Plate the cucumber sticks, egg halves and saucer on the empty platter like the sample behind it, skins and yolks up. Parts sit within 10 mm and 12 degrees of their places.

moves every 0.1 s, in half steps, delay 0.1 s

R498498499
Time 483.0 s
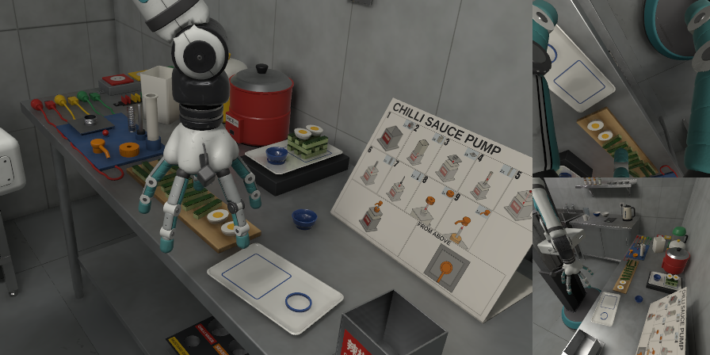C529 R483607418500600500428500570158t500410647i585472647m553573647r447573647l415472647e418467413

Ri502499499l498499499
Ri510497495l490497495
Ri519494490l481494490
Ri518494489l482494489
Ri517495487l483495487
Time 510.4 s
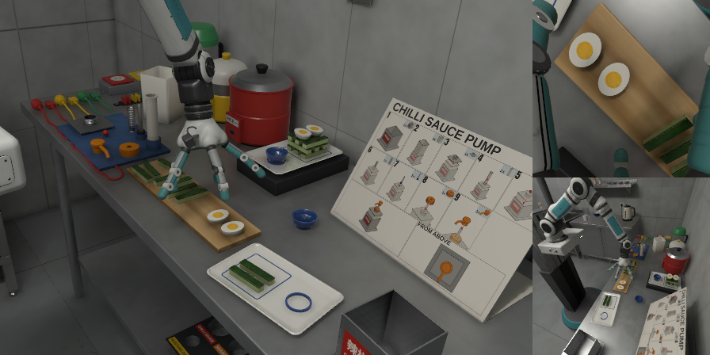C529 R477642497516595473451531581158t500410647i612464630m553573647r447573647l388464629e431499467

R485524537500482500500
R493528519
R499524504
R501514498503500499500
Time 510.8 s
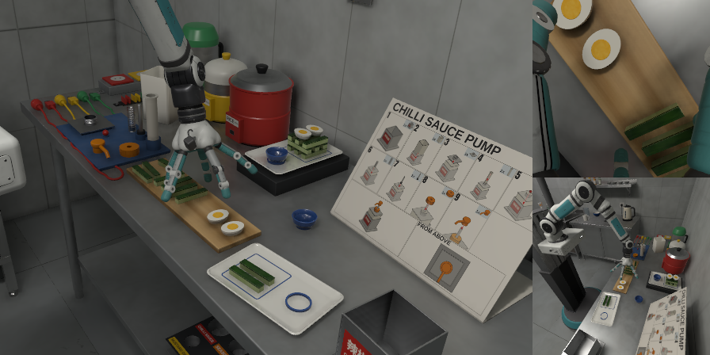C529 R474647505519595475441531575158t500410647i612464630m553573647r447573647l388464629e429504473

hold
hold
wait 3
R501498496
hold
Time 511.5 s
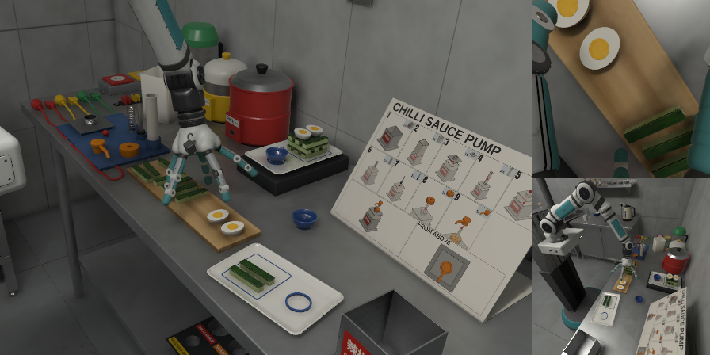C529 R475649505519595476442531575158t500410647i612464630m553573647r447573647l388464629e429505473

R501498496
hold
hold
R499512497t500502500i501500499m499499500r501498500
R499526497t500505500m497496500r503496500
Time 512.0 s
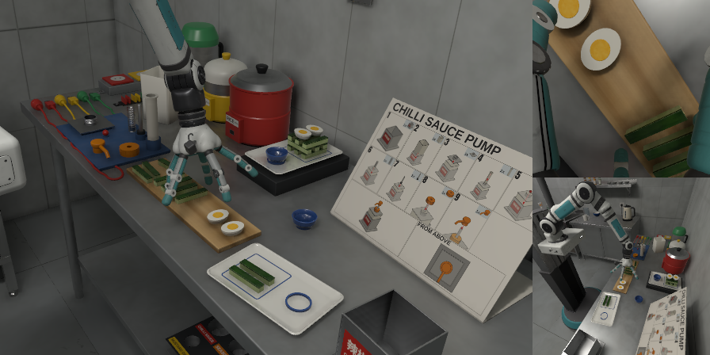C529 R475649505519595476442531575158t500410647i612464630m553573647r447573647l388464629e430505473

R499520497t500508500m495493500r505493500
Rt500510500i502499498m494492500r506492500
Rt500510500m494492500r506492500
Rt500500501i502499498m499500500r500501500
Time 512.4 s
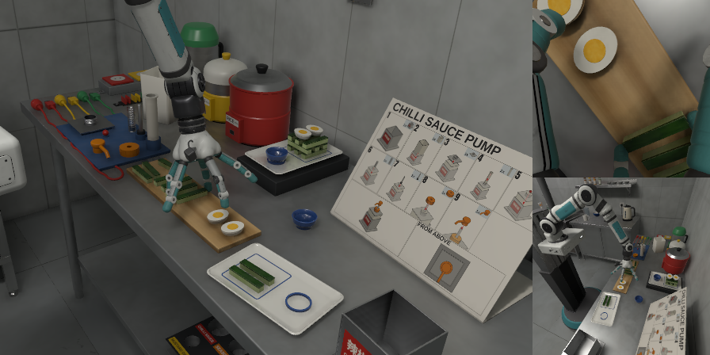C529 R475653505519595476442531575146t500419647i611464631m548565647r452565647l388464629e430507474

Rt500498501i499500501m499500501r501500501l502500502
R501496496i496501503l503501503
R501482496t500503500i495502505m497497501r503496501l505501504
R501468496499502502500i495502504m497497500r503497500l506502505
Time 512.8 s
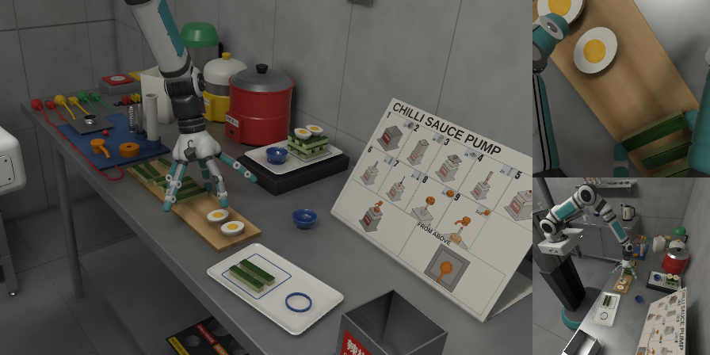C529 R475652505519595476442531575143t500420648i610464632m547564647r453564647l389464630e430507474

R506460485499508502500t500503500i494502505m497497500l506502505
R514458469500516500500r503498500l505502504
R522468450500528500500i496501503l505502504
R527480437500538500500i499500501l505502504
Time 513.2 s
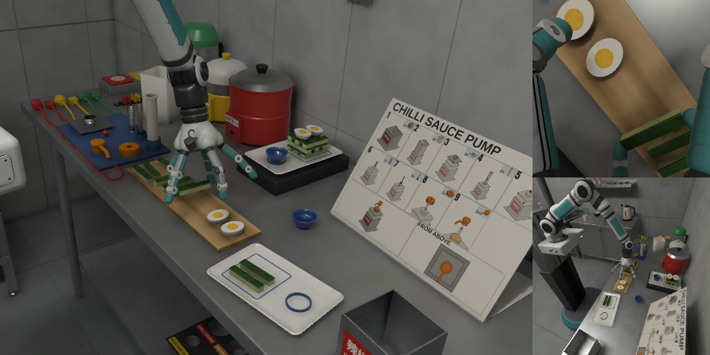C529 R476645502517595474446531579137t500424648i604466637m546561647r454561647l396466636e430502470

R532486435500544500500l505502504
R533490433500546500500l504501503
R530490434500546500500i501500499
R527490436500546500500l501500500
